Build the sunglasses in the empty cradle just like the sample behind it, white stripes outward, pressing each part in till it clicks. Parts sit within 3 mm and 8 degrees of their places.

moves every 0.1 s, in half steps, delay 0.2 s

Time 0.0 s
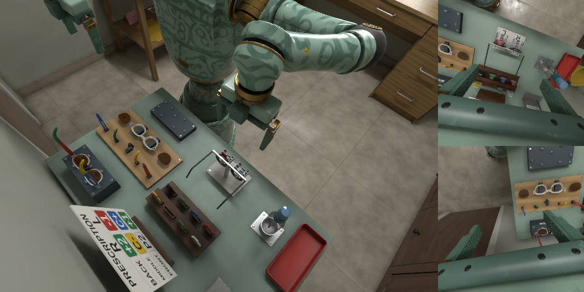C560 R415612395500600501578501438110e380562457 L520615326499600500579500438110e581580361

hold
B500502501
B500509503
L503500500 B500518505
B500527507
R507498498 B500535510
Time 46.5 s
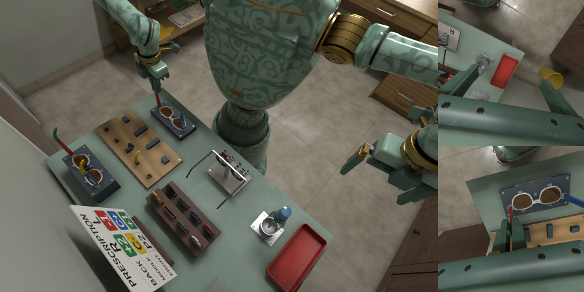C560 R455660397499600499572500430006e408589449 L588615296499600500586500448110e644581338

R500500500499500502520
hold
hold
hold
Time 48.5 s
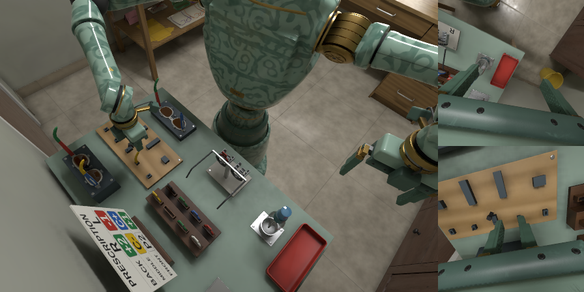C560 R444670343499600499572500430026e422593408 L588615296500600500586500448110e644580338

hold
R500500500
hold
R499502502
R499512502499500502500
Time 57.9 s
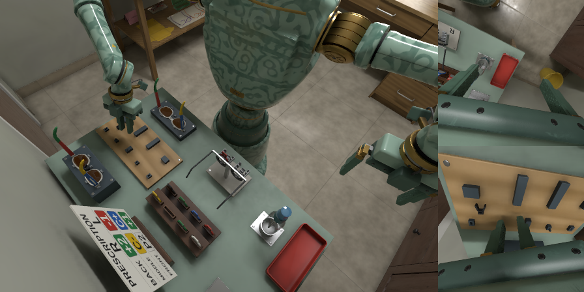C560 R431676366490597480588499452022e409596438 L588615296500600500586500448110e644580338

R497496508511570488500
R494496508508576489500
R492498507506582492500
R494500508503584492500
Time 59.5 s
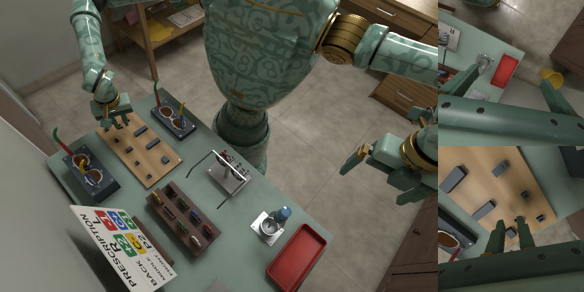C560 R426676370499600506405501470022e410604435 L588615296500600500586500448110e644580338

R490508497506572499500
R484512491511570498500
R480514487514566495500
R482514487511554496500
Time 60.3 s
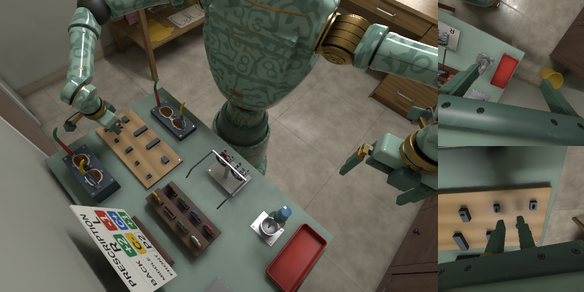C560 R420680367511598515418500558022e412610430 L588615296500600500586500448110e644580338

hold
hold
R496504509500508500500
R491506518500516500500
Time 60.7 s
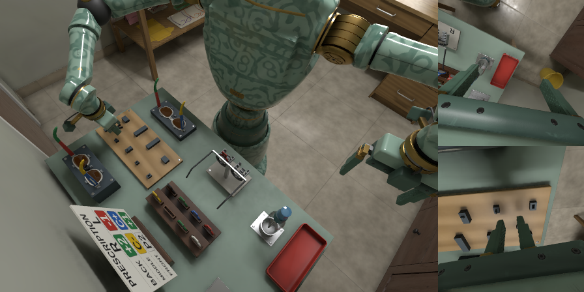C560 R420680367511598515419500558022e412611429 L588615296500600500586500448110e644580338

R489508522502520501500
R489508522503518500500
R493504512501512498500
hold
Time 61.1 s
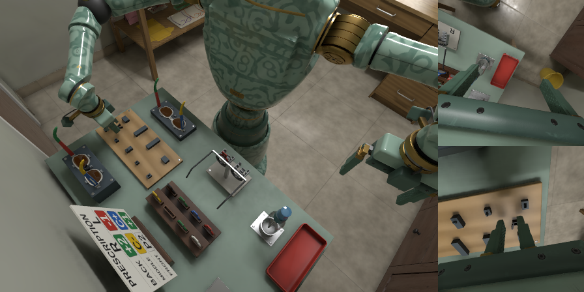C560 R418682370513598514426500567022e411611432 L588615296500600500586500448110e644580338

hold
hold
R502506501
R503512502
R503514502
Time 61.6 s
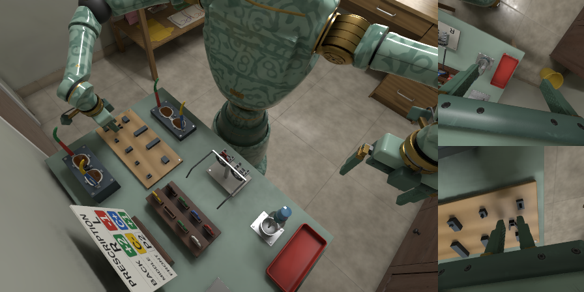C560 R418682371514598514429500570022e411612434 L588615296500600500586500448110e644580338

R503514502
hold
R500502503
hold
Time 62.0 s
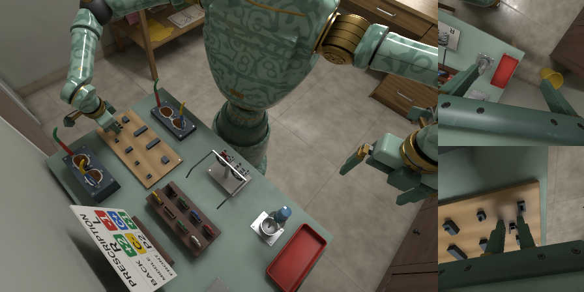C560 R418685372514598514428500570022e411613434 L588615296500600500586500448110e644580338

R500498500499498502478
R500498500
R500500500500500500500
hold
R502500501
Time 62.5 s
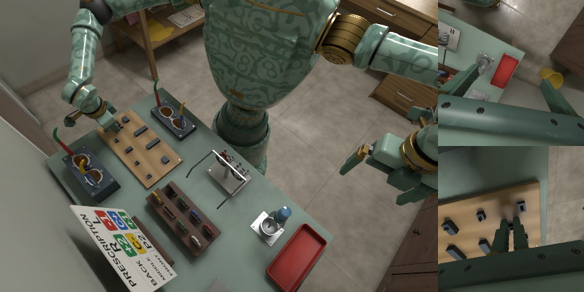C560 R418685372513598514428500569009e411613434 L588615296500600500586500448110e644580338

hold
hold
R499488502499492502500
R502476501495482504500
R502476501490462507500
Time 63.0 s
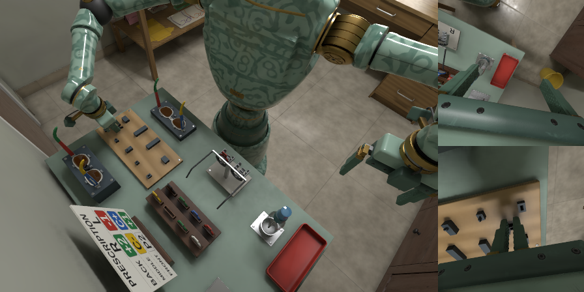C560 R419685372513598514428500569009e411613434 L588615296500600500586500448110e644580338

R503484502486444509500
R503488502484436508500
R503492502482434507500
R502492501479434504500
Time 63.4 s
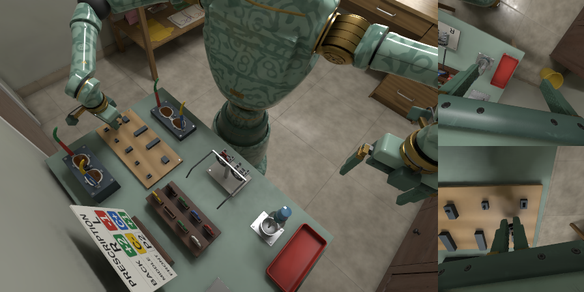C560 R419681372504600508409500543009e410610438 L588615296500600500586500448110e644580338

R503492502479434501500
R503492502478434499500
R503494502475434496500
R503494502469438491500
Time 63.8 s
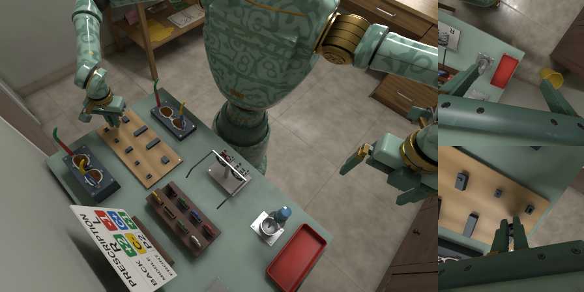C560 R419680372501600494400500494009e408608446 L588615296500600500586500448110e644580338

R503494502465442486500
R502494504463450482500
R500496503464460478500
R502498501463468472500
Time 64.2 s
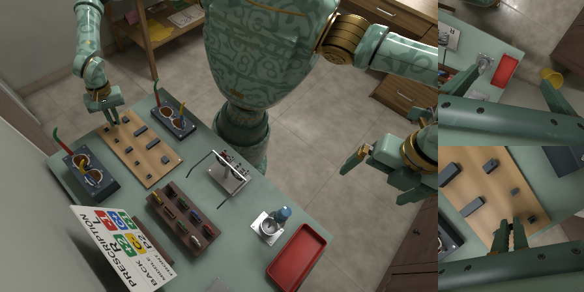C560 R420679373512597477411501455009e408609455 L588615296500600500586500448110e644580338

R502500501463476469500
R502502501461484465500
R502502501461490465500
R503500502459494464500
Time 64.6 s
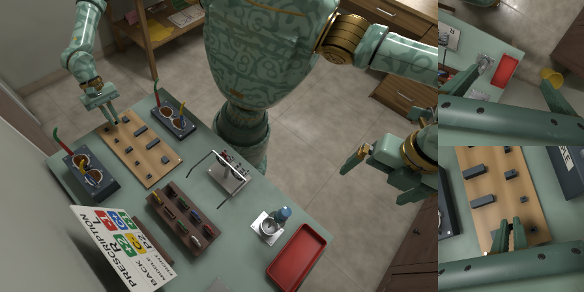C560 R421678373541580456426501433009e409612465 L588615296500600500586500448110e644580338

R503500502461496463500
R503502500462498461500e510542490
R504502498462498461500
R503500500465498466500
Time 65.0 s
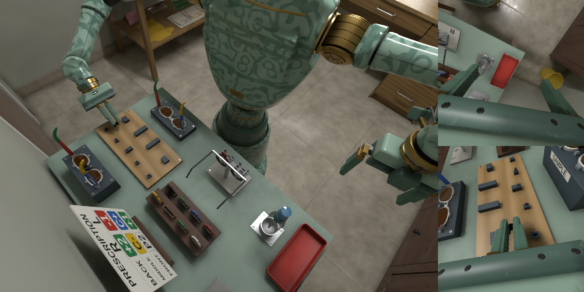C560 R421679373561551439429501429009e411620466 L588615296499600500586500448110e644580338

R504500501471498473500
R504500501484500485500
R503500500494500495500
hold
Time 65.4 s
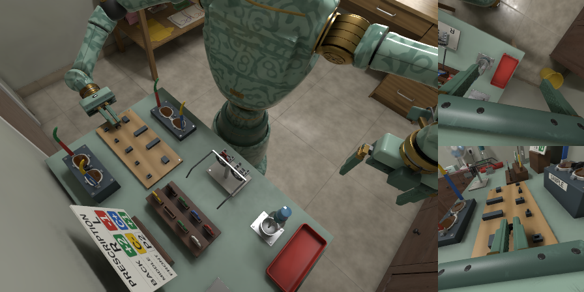C560 R421679373570522432430501428009e414628463 L588615296500600500586500448110e644580338

hold
R502504501502498497500
R502508501504498495500
R502508501
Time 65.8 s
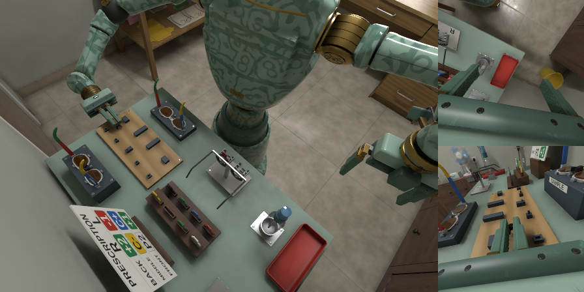C560 R421679373570519432430501428009e414630462 L588615296500600500586500448110e644580338

R500504500500498500515
hold
R500500500500500500500
hold
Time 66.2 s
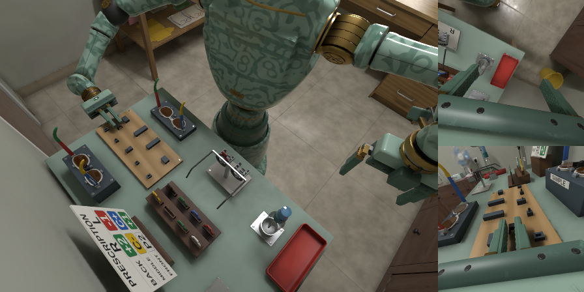C560 R421680373572518433431503427024e415631460 L588615296500600500586500448110e644580338

hold
hold
R500488500508500509500
R500480500518500519497
R500482500527500531500
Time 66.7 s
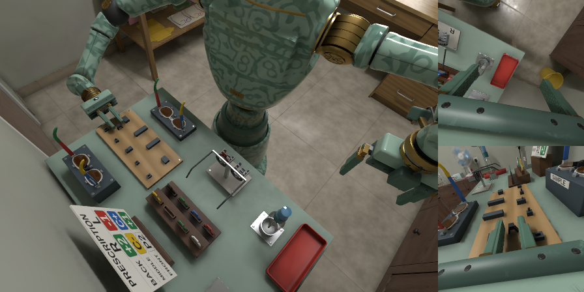C560 R421680373572519433431503427024e414629462 L588615296500600500586500448110e644580338

R500490500532498537500
R502494501537498541500
R503494500539498542500
R501494498539498542500
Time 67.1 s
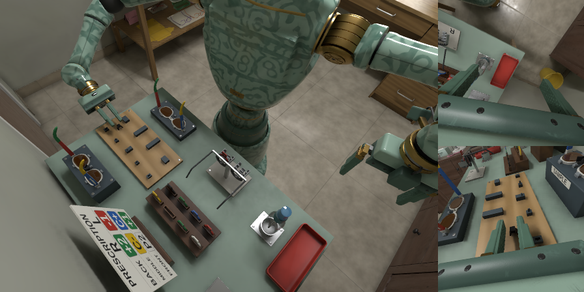C560 R422678373564549441431502427021e411618466 L588615296500600500586500448110e644580338

R501494498540500540500
R503496500540500540500
R503498500539498542500
R501498498539498542500
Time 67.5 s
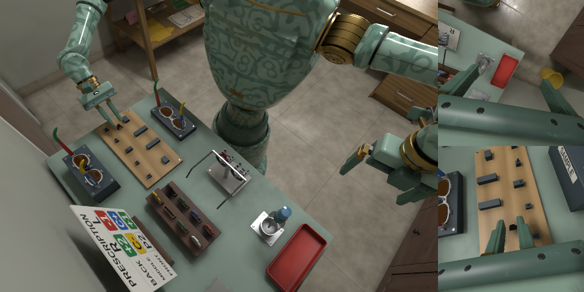C560 R422677373544580460431502427021e408610462 L588615296500600500586500448110e644580338

R501500498539500542500
R502500497539500542500e499472422
R502500497537500543500
R503502500539500542500
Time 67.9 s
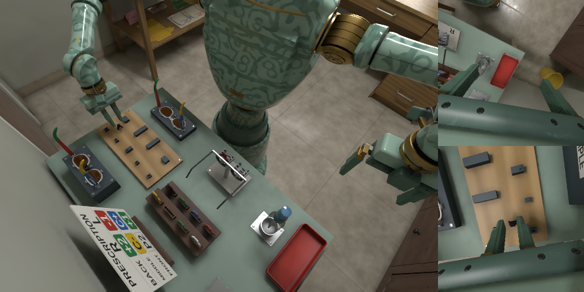C560 R422677373521596482431501427021e408607452 L588615296500600500586500448110e644580338

R504504501538500539500
R504504498537500538500
R505506496537500538500
R507510498537500538500
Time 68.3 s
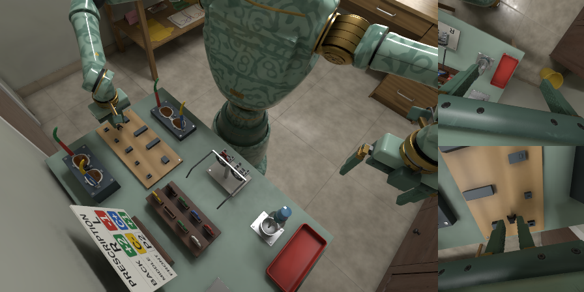C560 R423677372487598513431500428021e411601428 L588615296500600500586500448110e644580338

R507510498535498537500
R504510498530498533500
R504508498525500527500
R504504498515500516500
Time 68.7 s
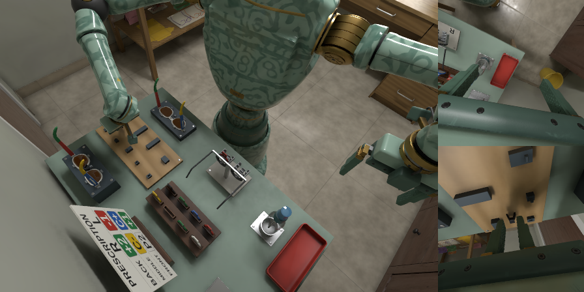C560 R424679371461584537431500427021e422599408 L588615296500600500586500448110e644580338

hold
R499498502500500500500
hold
R500500503
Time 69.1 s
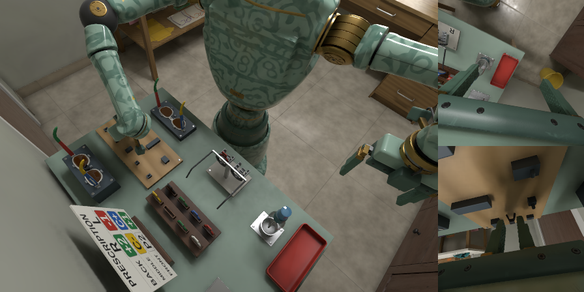C560 R424680371453576545431500428021e426600402 L588615296500600500586500448110e644580338

R498506506502502501500
R492512511503504502500
R489514512
R490514510
